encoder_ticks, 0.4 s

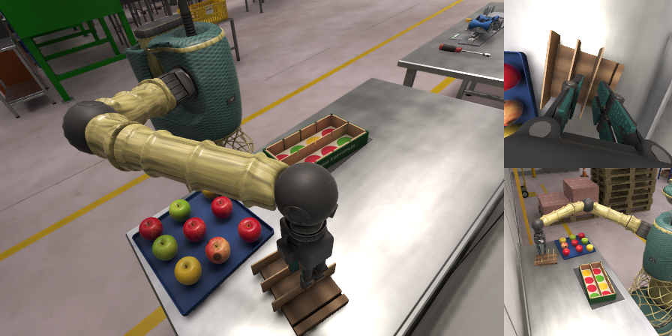R joints 121 52 54 69 112 87 -53, 856 -550 98, 0 2 -100, 90 -44 -1, 27. Torso joints 499. Camera 966 -766 599, -51 54 -67, 80 58 -14
3421,2634,2663,2833,3323,3037,1446,27,499

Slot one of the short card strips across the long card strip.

3412,2635,2658,2832,3310,3021,1443,27,499
